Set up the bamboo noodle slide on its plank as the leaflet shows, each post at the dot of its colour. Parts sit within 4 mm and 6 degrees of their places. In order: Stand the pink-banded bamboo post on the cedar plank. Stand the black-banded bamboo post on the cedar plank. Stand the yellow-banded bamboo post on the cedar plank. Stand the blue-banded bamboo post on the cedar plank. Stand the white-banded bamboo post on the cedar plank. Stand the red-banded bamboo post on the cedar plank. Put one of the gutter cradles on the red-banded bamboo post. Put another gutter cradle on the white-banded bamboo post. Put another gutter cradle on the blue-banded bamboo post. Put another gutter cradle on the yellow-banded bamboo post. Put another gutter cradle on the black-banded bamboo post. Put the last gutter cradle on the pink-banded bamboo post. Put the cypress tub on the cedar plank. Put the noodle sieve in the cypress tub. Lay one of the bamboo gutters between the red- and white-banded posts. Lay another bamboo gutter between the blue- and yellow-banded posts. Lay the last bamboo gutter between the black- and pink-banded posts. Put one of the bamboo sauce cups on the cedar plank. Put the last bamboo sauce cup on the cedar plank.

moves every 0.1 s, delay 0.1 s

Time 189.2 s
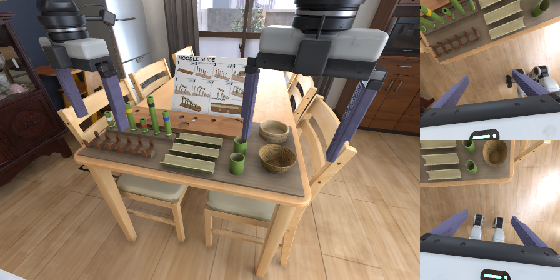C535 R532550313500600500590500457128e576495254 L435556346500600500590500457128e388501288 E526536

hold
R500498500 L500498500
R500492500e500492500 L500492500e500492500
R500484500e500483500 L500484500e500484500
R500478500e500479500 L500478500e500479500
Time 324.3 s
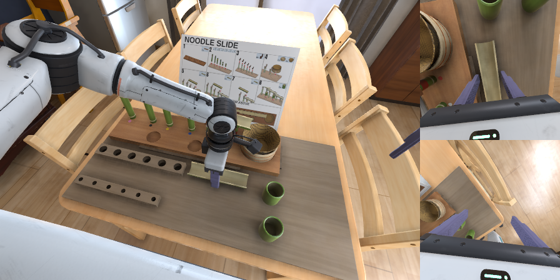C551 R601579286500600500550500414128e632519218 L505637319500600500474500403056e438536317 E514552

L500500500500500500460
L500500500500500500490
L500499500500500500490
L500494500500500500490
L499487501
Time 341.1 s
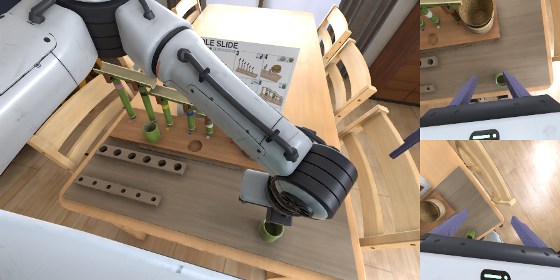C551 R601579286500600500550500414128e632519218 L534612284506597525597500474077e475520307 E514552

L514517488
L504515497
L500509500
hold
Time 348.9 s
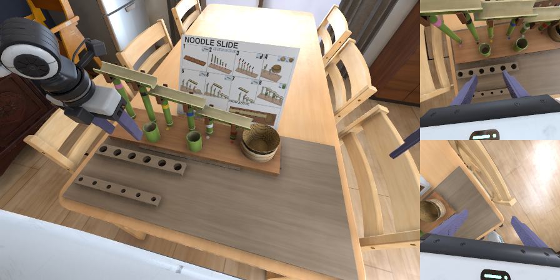C551 R601579286500600500550500414128e632519218 L437598329507596525597499474074e369529272 E514552

L453520491
L455523493
L463522496
L472519498
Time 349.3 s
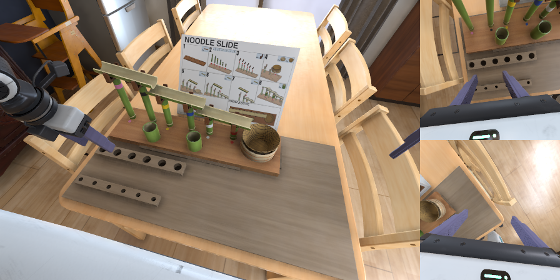C551 R601579286500600500550500414128e632519218 L418607326507597525596499474074e363540253 E514552

L484511500
hold
L500500500
hold
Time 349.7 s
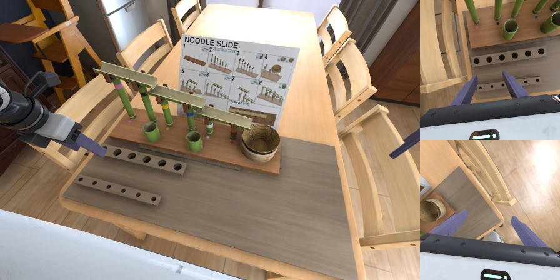C551 R601579286500600500550500414128e632519218 L414610326507597525597500474074e363541250 E514552

hold
hold
hold
hold
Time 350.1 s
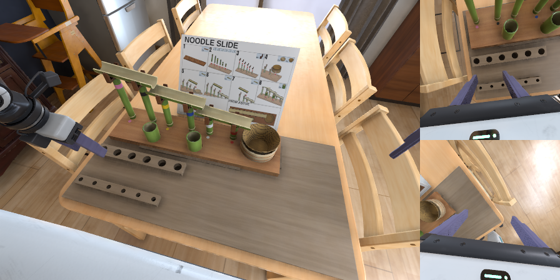C551 R601579286500600500550500414128e632519218 L414610326507597525597500474074e363541250 E514552

hold
hold
hold
hold
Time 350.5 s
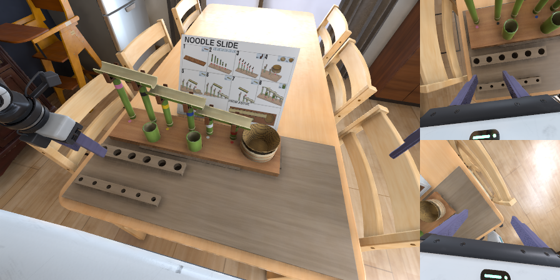C551 R601579286500600500550500414128e632519218 L414610326507597525597500474074e363541250 E514552

done
